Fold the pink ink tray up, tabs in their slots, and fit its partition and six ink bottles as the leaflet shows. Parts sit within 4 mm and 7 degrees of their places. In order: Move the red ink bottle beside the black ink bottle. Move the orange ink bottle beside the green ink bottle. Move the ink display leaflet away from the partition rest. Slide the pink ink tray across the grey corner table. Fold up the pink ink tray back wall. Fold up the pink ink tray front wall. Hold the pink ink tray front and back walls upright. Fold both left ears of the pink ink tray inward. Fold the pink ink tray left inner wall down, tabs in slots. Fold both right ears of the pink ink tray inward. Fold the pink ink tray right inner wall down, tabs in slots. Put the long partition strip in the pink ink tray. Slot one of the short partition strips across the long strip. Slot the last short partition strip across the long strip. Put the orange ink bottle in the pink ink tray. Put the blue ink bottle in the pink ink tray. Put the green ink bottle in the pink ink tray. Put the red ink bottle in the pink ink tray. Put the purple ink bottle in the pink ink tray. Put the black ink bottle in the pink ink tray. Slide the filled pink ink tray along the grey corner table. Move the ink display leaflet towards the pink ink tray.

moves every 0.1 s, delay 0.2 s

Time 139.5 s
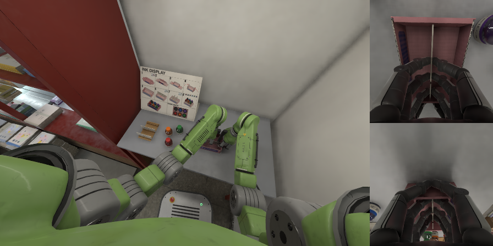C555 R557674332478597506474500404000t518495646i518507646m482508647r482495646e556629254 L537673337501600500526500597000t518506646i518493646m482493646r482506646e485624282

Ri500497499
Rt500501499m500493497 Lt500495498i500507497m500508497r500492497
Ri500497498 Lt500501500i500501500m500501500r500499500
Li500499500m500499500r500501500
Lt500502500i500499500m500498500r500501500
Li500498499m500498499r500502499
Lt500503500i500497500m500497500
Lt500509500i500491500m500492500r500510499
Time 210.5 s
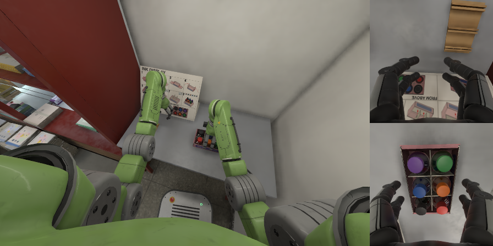C555 R539665336500600500475500403115t518434647i518566648m482566647r482434647e550614261 L468653371500600500403500526047t519532647i518468647m482468647r482532647e460608296

R500515499t500495500i500501500m500501500r500499500
R500506499t500498502i500496502m500495502r500506502
Rt500503502i500489502m500489502r500512502
Rt500511501i500482501m500482501r500519501
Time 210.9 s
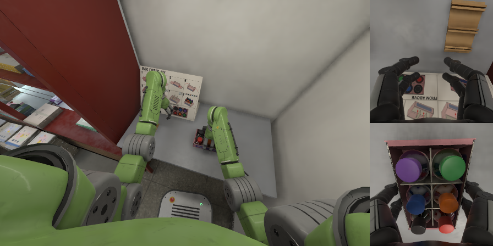C555 R539674337500600500475500403110t518436646i518563647m482563646r482437646e550619260 L468653370499600500403500526047t519532647i518468647m482468647r482532647e460608296

R500499499t500510501r500518501
Rm500484501r500518501
hold
hold
hold
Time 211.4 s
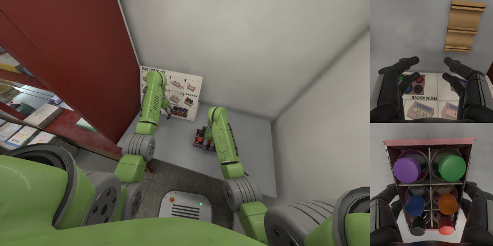C555 R539674336500600500475500403104t518439647i518559647m482559647r482439646e550620260 L468653370500600500403500526047t519532647i518468647m482468647r482532647e460608296

R502499506
R505499517
R507498527
R509499532
R509498532
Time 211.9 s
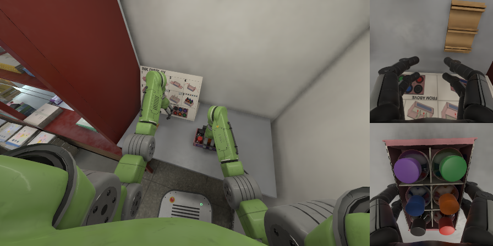C555 R539674340500600500475500403104t518439647i518560647m482560647r482440646e550619263 L468652371500600500403500526047t519532647i518468647m482468647r482532647e460609296

R508498530
R508498529
R508498529
R508498528
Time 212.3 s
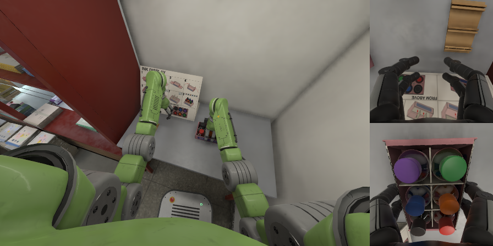C555 R543674352500600500475500403104t518439647i518560647m482560647r482440646e550617275 L468653370499600500403500526047t519532647i518468647m482468647r482532647e460608296

R507498525
R505498517
R502498508
hold
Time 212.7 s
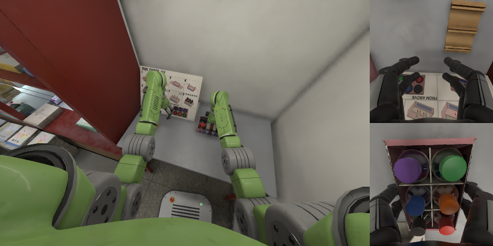C555 R546674364500600500475500403104t518439647i518560647m482560647r482440646e550613286 L468653370499600500403499526047t519532647i518468647m482468647r482532647e460609296

hold
hold
hold
hold
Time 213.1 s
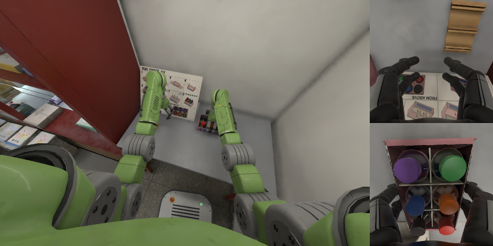C555 R546674366500600500475500403104t518439647i518560647m482560647r482440646e550612288 L468653370500600500403500526047t519532647i518468647m482468647r482532647e460608295

R499497498t500507501i500483502r500517502
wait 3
Rt500503501i500492501m500492501r500509501
Rt500501500i500501500m500501500r500501500
Rt500499500r500499500
Rt500499500i500502500m500502500r500499500
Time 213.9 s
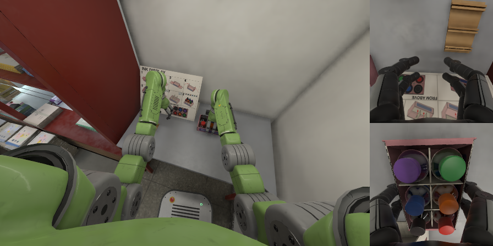C555 R546674366500600500475500403105t518438647i518559647m482559647r482439646e550613288 L468653370499600500403500526047t519532647i518468647m482468647r482532647e460608295

Rt500498500i500502500m500502500r500498500
Rt500497500i500503500m500503500r500497500
R500500499t500492500i500508500m500508500r500492500
Ri500508500m500508500
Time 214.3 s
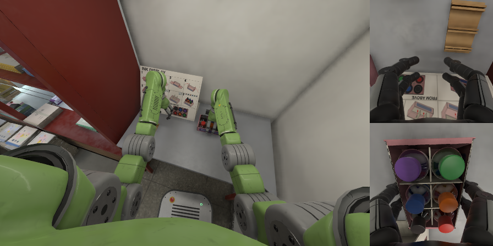C555 R546673366500600500475500403110t518436647i518562647m482562647r482437646e550612288 L468653370500600500403500526047t519532647i518468647m482468647r482532647e460608296

hold
hold
hold
hold
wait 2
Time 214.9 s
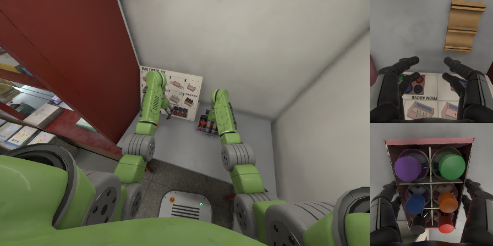C555 R546674366500600500475500403126t518429647i518571647m482571647r482429646e550612288 L468653370500600500403500526047t519532647i518468647m482468647r482532647e460608296

R500492499
R500478499
R500467499
R500464498
R500472498
R500485499
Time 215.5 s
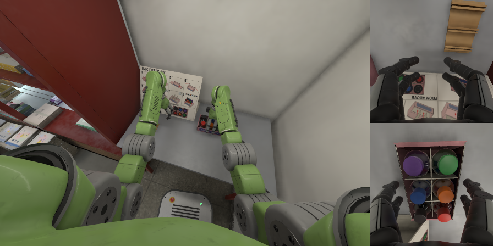C555 R546666366500600501475501403126t518429647i518571647m482571647r482429646e550610288 L468653370500600500403500526047t519532647i518468647m482468647r482532647e460608295

hold
hold
hold
hold
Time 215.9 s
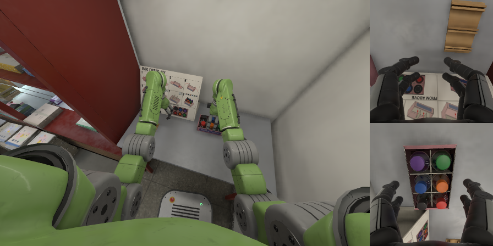C555 R546659366500600501475500403126t518429647i518571647m482571647r482429646e550606289 L468653370500600500403500526047t519532647i518468647m482468647r482532647e460608296

R501499498
R501500498
hold
hold
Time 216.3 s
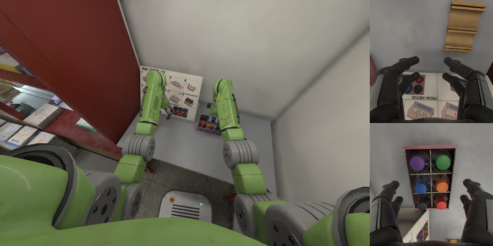C555 R546659366500600500475500403126t518429647i518571647m482571647r482429646e550606289 L468653370500600500403500526047t519532647i518468647m482468647r482532647e460608296

hold
hold
R500496499e500496501 L500496499e500496501
R500490499e500490501 L500490499e500490501
R500482499e500483501 L500482498e500484501
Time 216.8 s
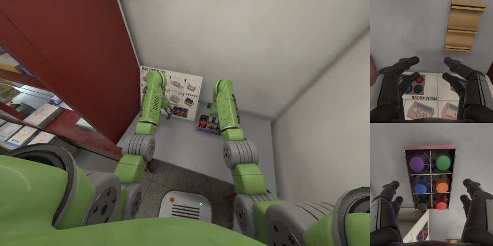C555 R546659366500600500475500403126t518429647i518571647m482571647r482429646e550606289 L468653370500600500403500526047t519532647i518468647m482468647r482532647e460609296

R500477498e500479501 L500477498e500480501
R500473498e500477502 L500473499e500476502
R500474499e500476502 L500474499e500475502
R500475499e500476502 L500475499e500476502
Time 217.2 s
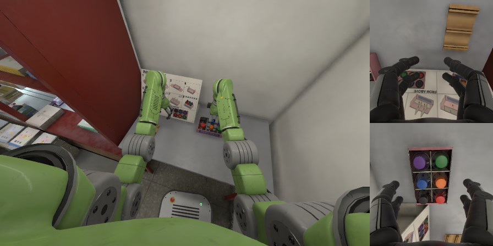C555 R546659366500600500475500403126t518429647i518571647m482571647r482429646e550607289 L468652370500600500403500526047t519532647i518468647m482468647r482532647e460610295

R500477499e500477501 L500477499e500477501
R501477499e500477501 L500477499e500478501
R501478499e500477501 L500478498e500478501
R500477499e500477501 L500477498e500477501
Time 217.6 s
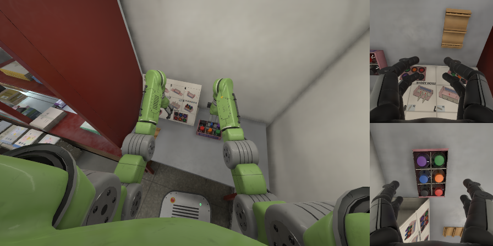C555 R546658366500600500475500403126t518429647i518571647m482571647r482429646e550607289 L468651370500600500403500526047t519532647i518468647m482468647r482532647e460609296

R500476499e500477502 L500476499e500476502
R500476499e500477502 L500476499e500477502
R500477498e500478501 L500477499e500478502
R500478498e500478501 L500478499e500479501
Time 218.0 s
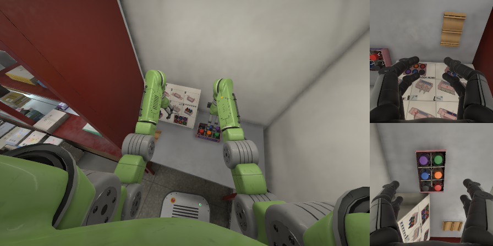C555 R546658366500600500475500403126t518429647i518571647m482571647r482429646e550607289 L468651370500600500403500526047t519532647i518468647m482468647r482532647e460609296

R500480499e500479501 L501480499e500480501
R500484499e500481501 L501484498e500483501
R500491499e500488501 L500491498e500489501
hold
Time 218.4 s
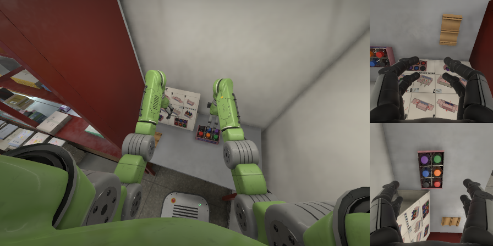C555 R546658366500600500475500403126t518429647i518571647m482571647r482429646e550607289 L468652370500600500403500526047t519532647i518468647m482468647r482532647e460609296

L500499499
hold
hold
hold
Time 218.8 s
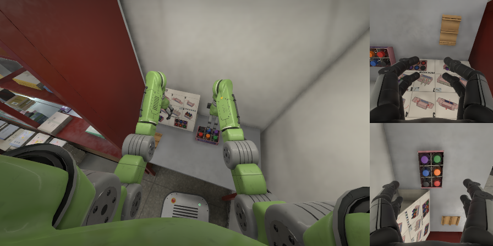C555 R546659366500600500475500403126t518429647i518571647m482571647r482429646e550606289 L468653370499600500403500526047t519532647i518468647m482468647r482532647e460608295

hold
L498499498 B500500498
L497499498500499500500 B500501496
L496499498 B499501494
L494499497500498500500 B499502493
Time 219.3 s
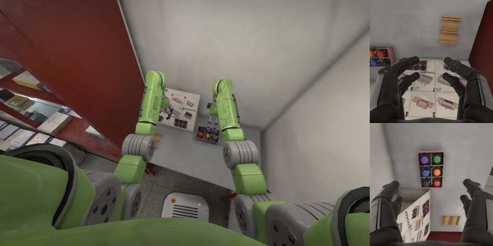C555 R546659366500600500475500403126t518429647i518571647m482571647r482429646e550606289 L468653370500600500403500525047t519532647i518468647m482468647r482532647e460608295

L492499497 B499502491
L491499496501498500500 B499502490
L490499497501498500500 B499502488
L489499496500497500500 B499503486
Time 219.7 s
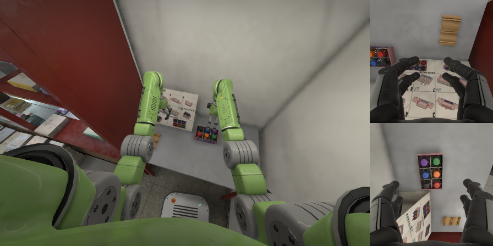C555 R546659366500600500475500403126t518429647i518571647m482571647r482429646e550606289 L465653369500600500403500523047t519532647i518468647m482468647r482532647e459609295

L488498496500497500500 B499504484
L486499495500496500500 B498504483
L485499494500496500500 B498504482
L484500493500496500500 B498504480
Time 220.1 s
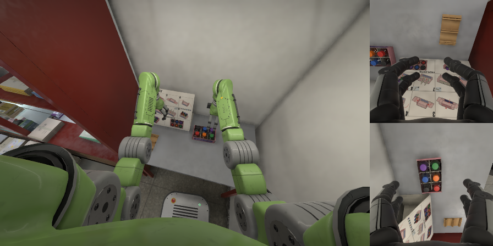C555 R546659366500600500475500403126t518429647i518571647m482571647r482429646e550606289 L460652368500600501402500519047t519532647i518468647m482468647r482532647e457609293

L484499494500496500500 B499504479
L483499494500496500500 B498504478
L483499493500495501500 B498504477
L482499492500495501500 B498505476
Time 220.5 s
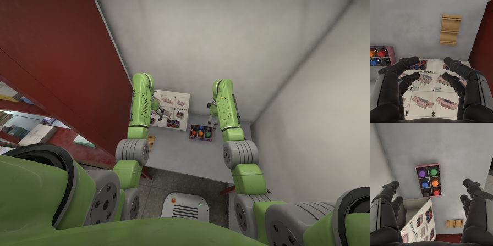C555 R546659366500600500475500403126t518429647i518571647m482571647r482429646e550606289 L454652366500600501401500513047t519532647i518468647m482468647r482532647e455610291

L482499491500495500500 B498505476
L481499491499495500500 B498505476
L480500490499495500500 B498505475
L481499490500495500500 B498506474
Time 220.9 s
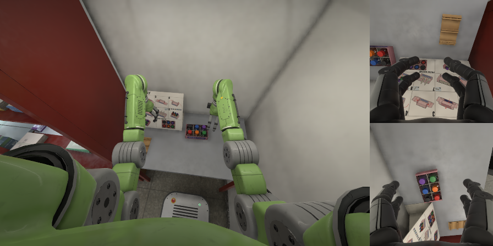C555 R546659366500600500475500403126t518429647i518571647m482571647r482429646e550606289 L446653363500600501400500506047t519532647i518468647m482468647r482532647e452610288

L482499490500495500500 B497506474
L481499489500495500500 B498505474
L481499489500495501500 B498505474
R501499498 L482499488500495501500 B498505474
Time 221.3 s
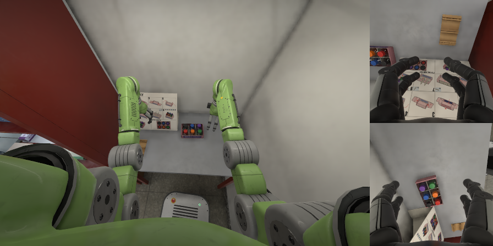C555 R546659366500600500475500403126t518429647i518571647m482571647r482429646e550606289 L439653360500600500400500499047t519532647i518468647m482468647r482532647e450611286

L483500489500495500500 B497506475
L483500488500495500500 B498505476
L483499488500495500500 B498505476
L484499488500495500500 B498505476
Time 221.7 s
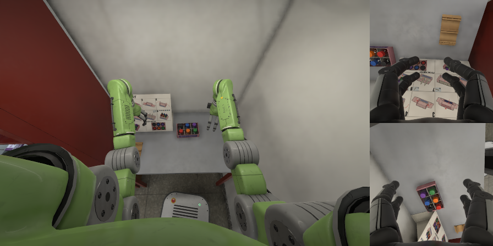C555 R546659366500600500475500403126t518429647i518571647m482571647r482429646e550606289 L431653355500600500400500492047t519532647i518468647m482468647r482532647e447612283

L486499489499495500500 B498505477
L486499489499495501500 B498504478
L487499489500496501500 B498504479
L488499489500496500500 B498504481
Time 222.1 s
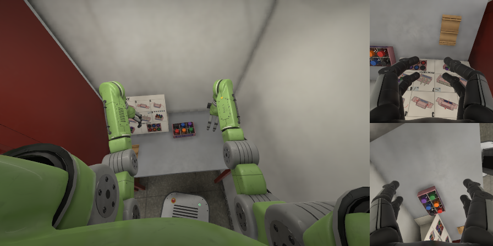C555 R546659366500600500475500403126t518429647i518571647m482571647r482429646e550606289 L424653351500600500401500485047t519532647i518468647m482468647r482532647e446612280

L489499489500497500500 B499504482
L489499491500497500500 B499504483
L491499492500497500500 B499503485
L492500492500497500500 B498503486
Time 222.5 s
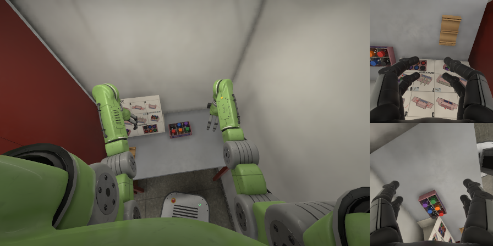C555 R546659366500600500475500403126t518429647i518571647m482571647r482429646e550606289 L419652347500600500402500480047t519532647i518468647m482468647r482532647e445612278

L493500492500497501500 B499502488
L495499493 B499502489
L495498494500498500500 B499502492
L497499495 B499502493
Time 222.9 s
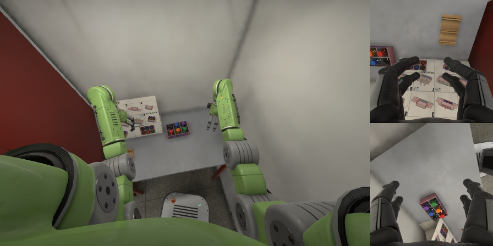C555 R546659366500600500475500403126t518429647i518571647m482571647r482429646e550606289 L416653345500600500403500476047t519532647i518468647m482468647r482532647e444612276

L497500496 B500501495
B500500497
L500499499
hold
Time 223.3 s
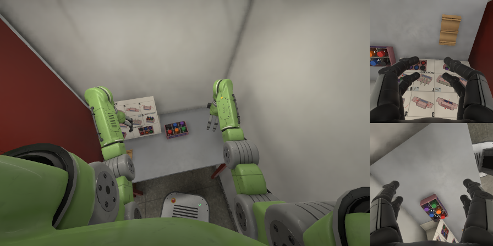C555 R546659366500600500475500403126t518429647i518571647m482571647r482429646e550606289 L414653343500600500403500474047t519532647i518468647m482468647r482532647e444612275

hold
L501499498
hold
hold
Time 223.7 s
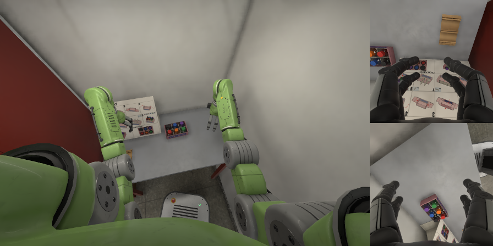C555 R546659366500600500475500403126t518429647i518571647m482571647r482429646e550606289 L414653343500600500403500474047t519532647i518468647m482468647r482532647e444612275

hold
R492508474500504500500 L493495520504519502500t500495500i500505500m500505500r500495500
R483517450500509500500 L486490542508538503500
R478523436500511500500 L482487553509547505500t500498500i500503500m500502500r500498500
R477522436500511500500 L481487553510548507500t500495498i500509498m500508498r500492498
